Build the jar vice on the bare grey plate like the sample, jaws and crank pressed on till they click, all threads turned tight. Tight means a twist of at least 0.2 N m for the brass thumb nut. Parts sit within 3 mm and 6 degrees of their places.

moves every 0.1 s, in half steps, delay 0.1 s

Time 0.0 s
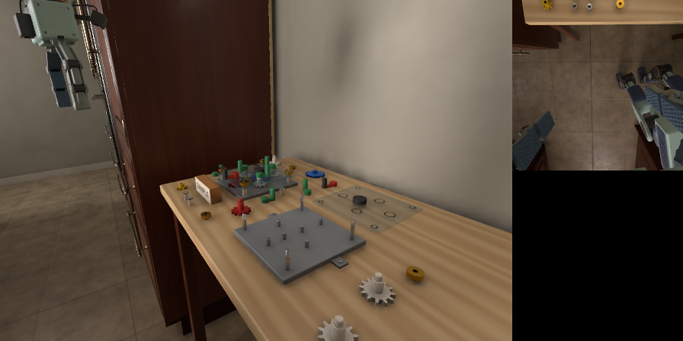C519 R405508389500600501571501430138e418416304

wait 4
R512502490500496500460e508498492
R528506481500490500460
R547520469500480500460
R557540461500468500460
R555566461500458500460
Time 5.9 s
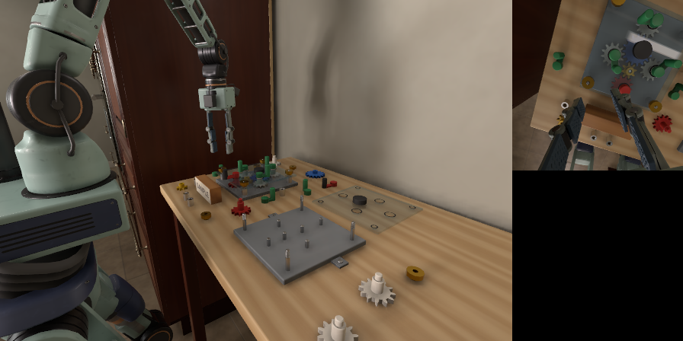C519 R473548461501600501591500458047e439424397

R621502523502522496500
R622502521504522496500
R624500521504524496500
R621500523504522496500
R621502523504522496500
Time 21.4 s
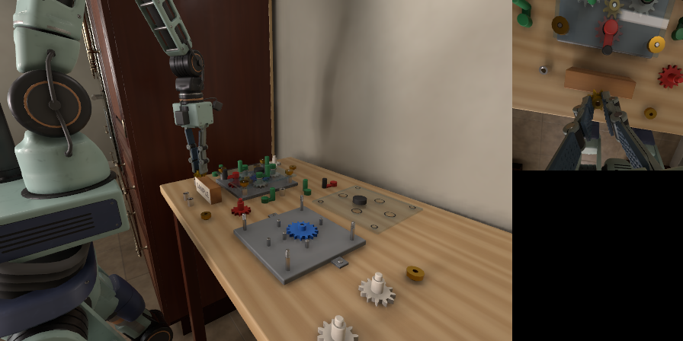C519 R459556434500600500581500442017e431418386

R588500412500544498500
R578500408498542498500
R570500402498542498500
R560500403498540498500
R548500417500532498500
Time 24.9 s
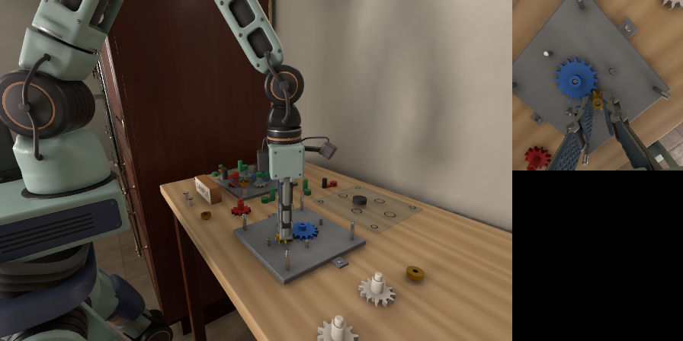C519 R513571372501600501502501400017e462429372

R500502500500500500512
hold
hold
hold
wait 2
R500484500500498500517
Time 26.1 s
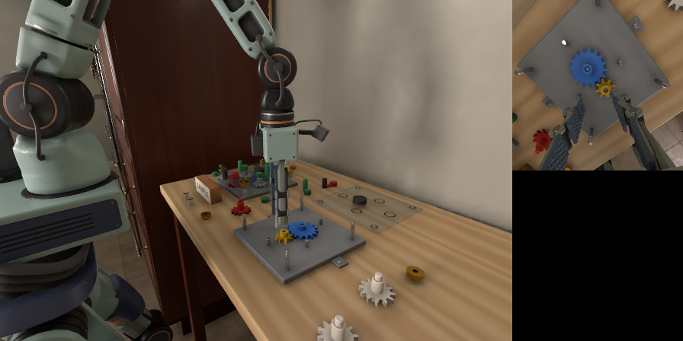C519 R509563378501600501511501401046e454425374

R432496602500458502500
R434500600500458502500
R442502589500466500500
R452504571500478500500
R469512543500488502500
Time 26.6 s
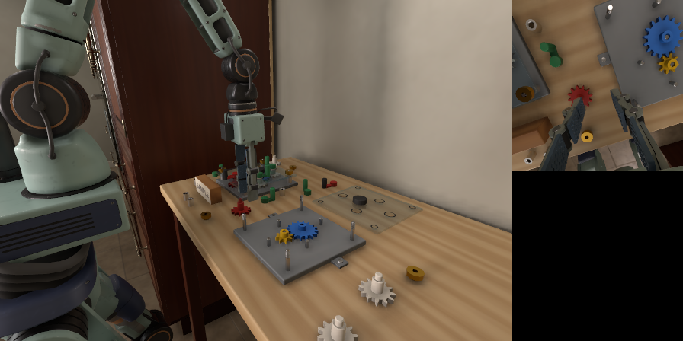C519 R492561404502600500545499411046e443421381

R485518522502494502500
R498512506
R500504500
R500500500500500500500
hold
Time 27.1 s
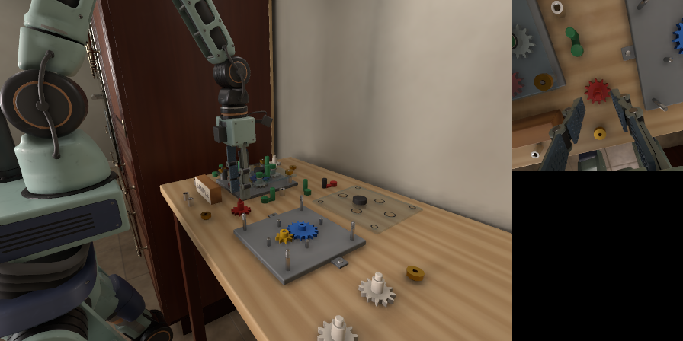C519 R487564410501600500551500414046e444422384

hold
R502512500500500500488
R502524500
R502532500
R500532500
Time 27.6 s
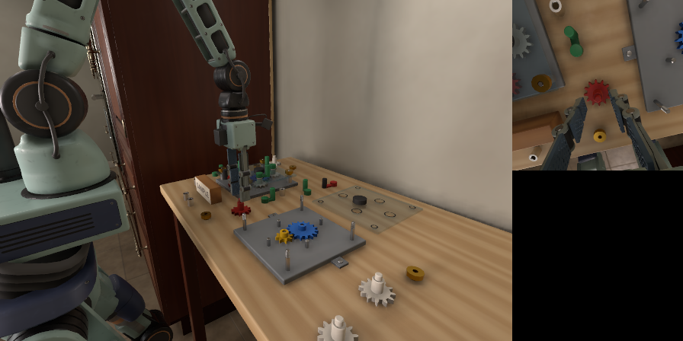C519 R487566410501600500551499414035e446423385

R498528500
R500520500
R500510500
hold
hold
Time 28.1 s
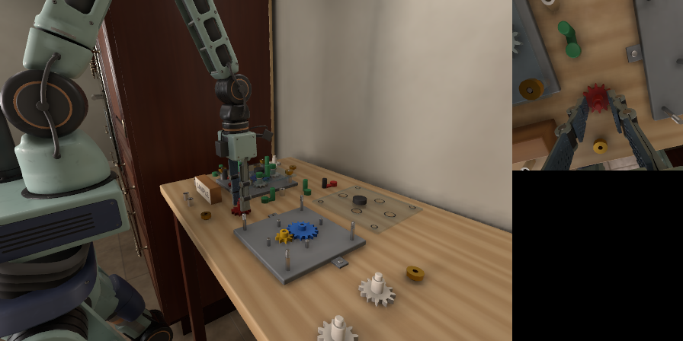C519 R488573410501600500551500414034e451426388

R500500500500500500475
hold
hold
hold
hold
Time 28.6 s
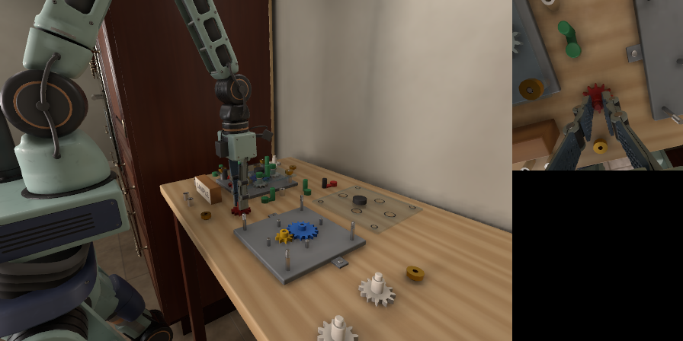C519 R487573410501600500551499414017e451426388

hold
hold
hold
R500486500
R500466498500502500500
R502444492500506500500
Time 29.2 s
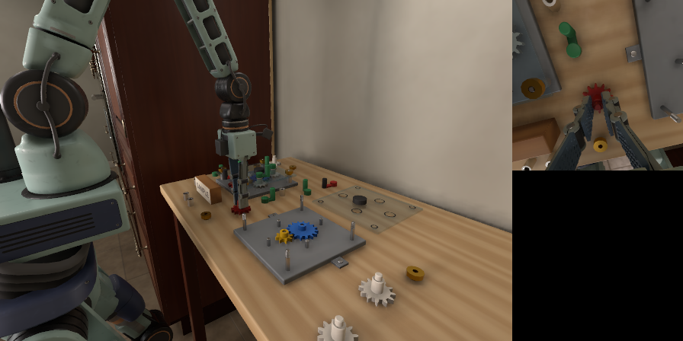C519 R487571410501600500551499414017e450425388

R508432480500512500500
R521438448500518500500
R532456417500522502500
R540476397500526502500
R543492391500528500500
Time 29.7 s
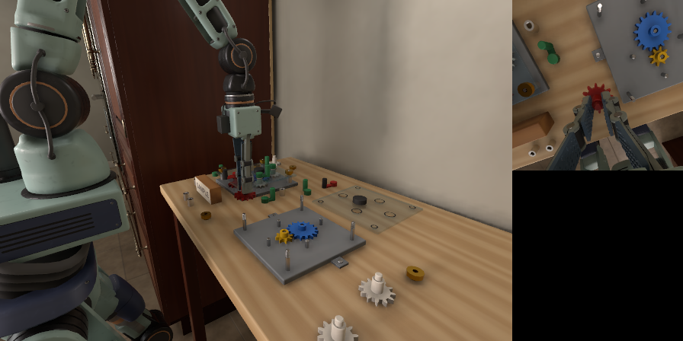C519 R493556397501600501537500407017e439419378

R543502389500526500500
R541508393498524500500
R534522413498518500500
R523534437498514500500
R513534464498508498500
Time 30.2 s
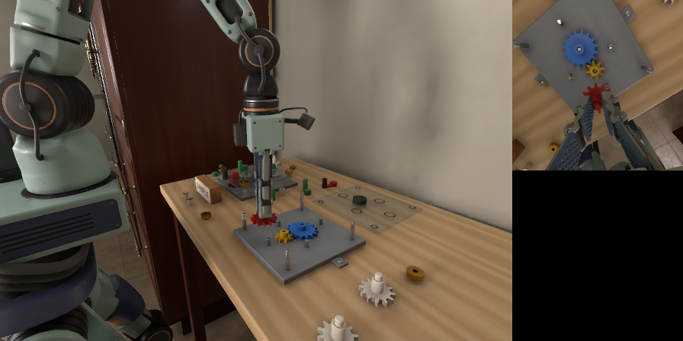C519 R503559370500600501516501401017e446421371

R504526488
R500514500
hold
hold
hold
R500502502
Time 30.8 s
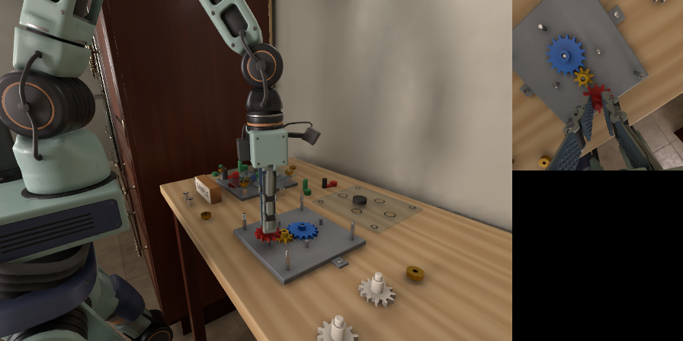C519 R505563367501600500514500401017e452423370

R500504500
R500508500
R500510500
R500510500
R500508500
